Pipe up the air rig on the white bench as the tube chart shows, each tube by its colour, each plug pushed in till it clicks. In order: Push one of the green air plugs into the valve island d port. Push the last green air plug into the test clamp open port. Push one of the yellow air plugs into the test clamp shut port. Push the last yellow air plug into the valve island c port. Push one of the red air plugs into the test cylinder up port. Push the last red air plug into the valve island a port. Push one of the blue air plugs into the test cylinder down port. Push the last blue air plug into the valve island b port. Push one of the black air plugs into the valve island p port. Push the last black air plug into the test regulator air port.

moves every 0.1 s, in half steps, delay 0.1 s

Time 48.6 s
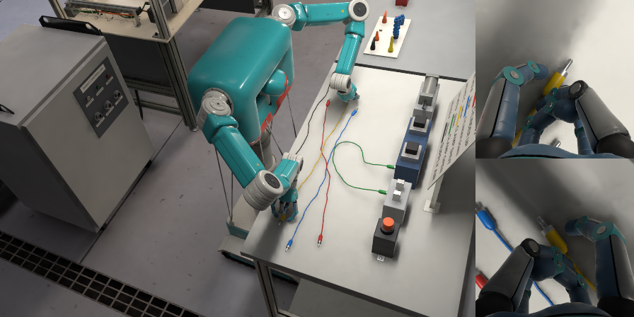C548 R481855483475584452540554574000t500515598i524500623m500484575r477500623e472770453 L565855635527584547541446573000t500485598i517500624m500515576r486500624e571768665

Li492500500
Li492500499r506500498
Li491500499r508500497
Li490500497r511500495
Li490500497r514500493
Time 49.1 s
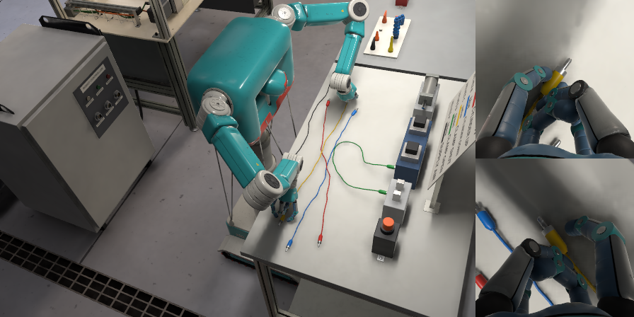C548 R481855483475584452540554574000t500515597i524500623m500485576r477500623e472770453 L564855635527584548541445573000t500485599i513500627m500515576r490500625e571768665

Lr516500492
Lr516500491
Lr516500490
L499502504
Ri492500501r508500501
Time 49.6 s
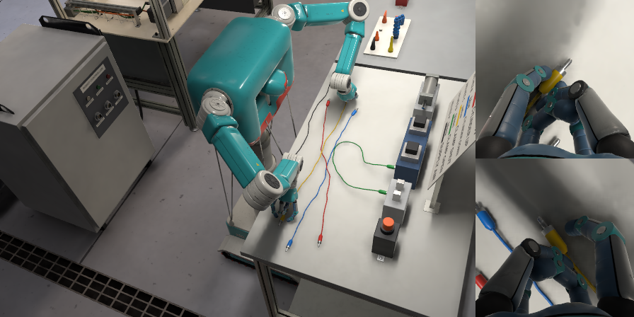C548 R481855483475584452540554574000t500515598i524500623m500484575r477500623e472770453 L565855635527584547541445573000t500485598i514500628m500515576r493500624e571768665

Lr514500491
Ri492500501r508500501 Lr513500491
Ri492500500r508500500 Lr513500492
Ri491500499r509500499
Ri491500499r508500499
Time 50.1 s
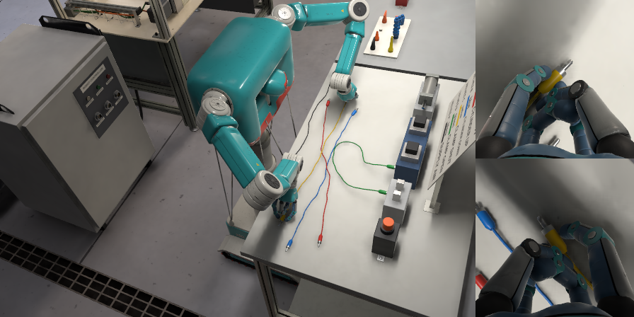C548 R481855483475584452540554574000t500515597i514500624m500485576r486500624e472770453 L565855635527584547541445573000t500485599i514500628m500515575r493500623e571768665

Ri492500499r507500499
Ri489500497r511500496
Ri487500495r514500494
Rr515500493
hold
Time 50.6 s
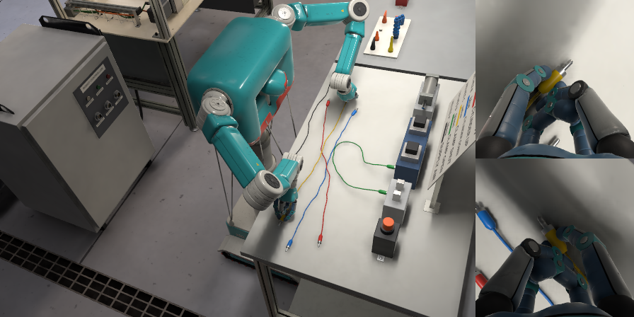C548 R481855483475584452540554574000t500515598i511500626m500484575r489500625e472770453 L565855635527584547541445573000t500485598i514500628m500515576r493500623e571768665

hold
Ri487500494r513500493 Li492500496r510500493
Li491500495r511500492
hold
Li491500496
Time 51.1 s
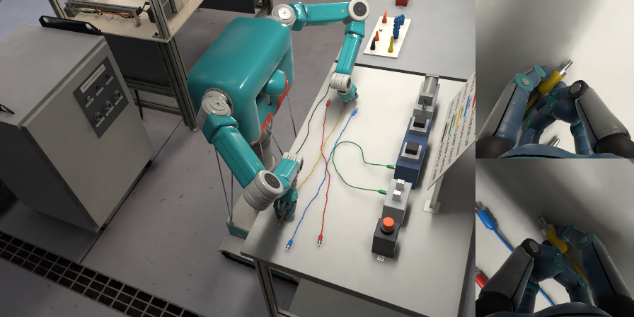C548 R481855483475584452540554574000t500515597i512500626m500485575r490500625e472770453 L565855635527584547541446573000t500485599i514500627m500515575r493500622e571768665

Lr511500494
Li491500496r510500494
Li492500496
hold
hold
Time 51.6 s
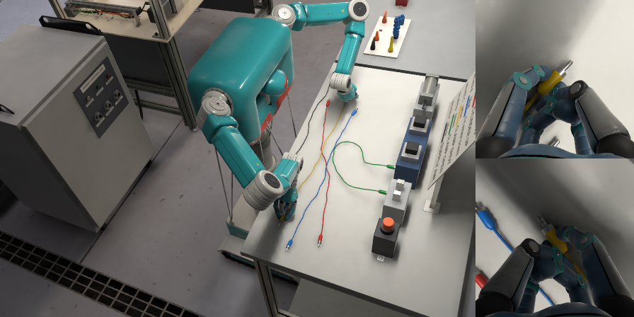C548 R481855483475584452540554574000t500515598i512500626m500484575r490500625e472770453 L565855635527584547541446573000t500485598i515500626m500515576r493500622e571768665

hold
hold
hold
hold
Ri495500497r505500497
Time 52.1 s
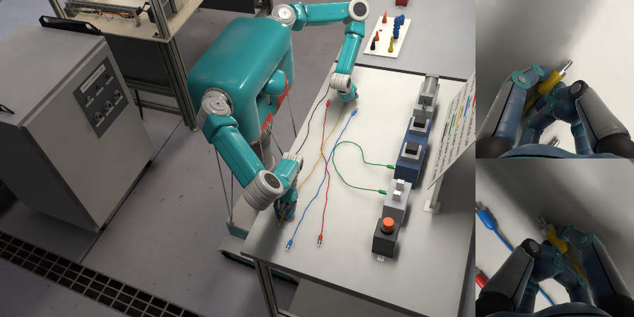C548 R481855483475584452540554574000t500515597i512500626m500484575r490500625e472770453 L565855635527584547541446573000t500485599i515500626m500515575r494500621e571768665

Ri489500494r511500494
hold
Ri490500495
Ri490500495r511500494
hold
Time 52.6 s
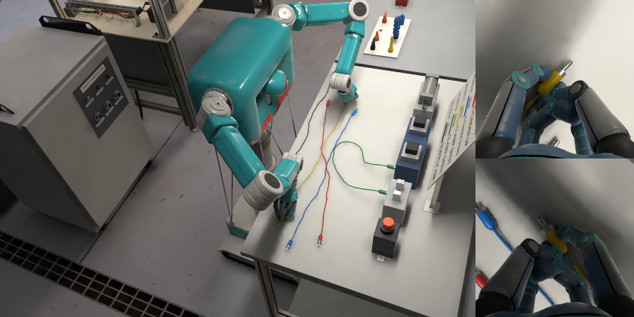C548 R481855483475584452540554574000t500515598i512500625m500484575r489500625e472770453 L565855635527584547541445573000t500485598i515500626m500515575r494500621e571768665

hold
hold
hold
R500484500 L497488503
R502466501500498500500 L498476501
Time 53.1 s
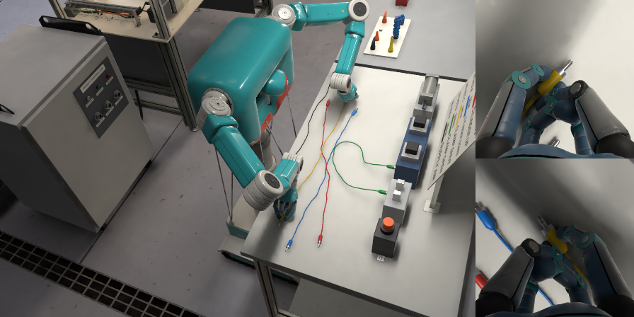C548 R481855483474584452540554574000t500515597i512500625m500484575r489500625e472769453 L565855635527584547541446573000t500485599i515500626m500515575r494500621e571768665

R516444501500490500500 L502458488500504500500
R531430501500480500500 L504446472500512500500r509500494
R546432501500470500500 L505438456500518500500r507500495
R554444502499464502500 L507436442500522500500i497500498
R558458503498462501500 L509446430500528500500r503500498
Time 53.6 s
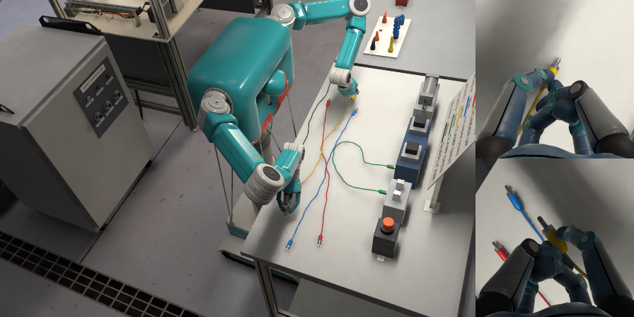C548 R489840483483584449526554580000t500515598i512500625m500484575r490500625e476758453 L566842628531584544549446569000t500485598i510500624m500515575r501500617e574760661

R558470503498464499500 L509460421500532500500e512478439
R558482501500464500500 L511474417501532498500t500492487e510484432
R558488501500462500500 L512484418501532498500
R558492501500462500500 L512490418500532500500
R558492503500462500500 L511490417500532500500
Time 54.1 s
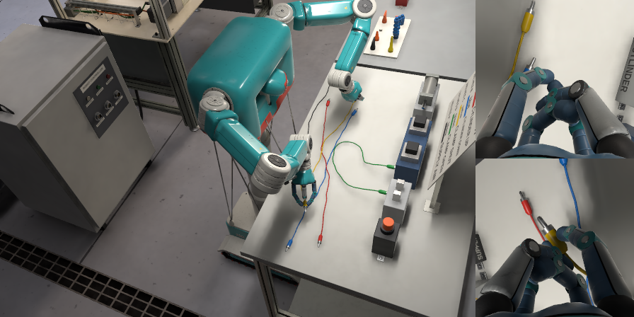C548 R506834483502584445497555584000t500515597i512500625m500484575r490500625e481752456 L570835606543584534566445551000t500485598i510500624m500515575r502500616e576757644

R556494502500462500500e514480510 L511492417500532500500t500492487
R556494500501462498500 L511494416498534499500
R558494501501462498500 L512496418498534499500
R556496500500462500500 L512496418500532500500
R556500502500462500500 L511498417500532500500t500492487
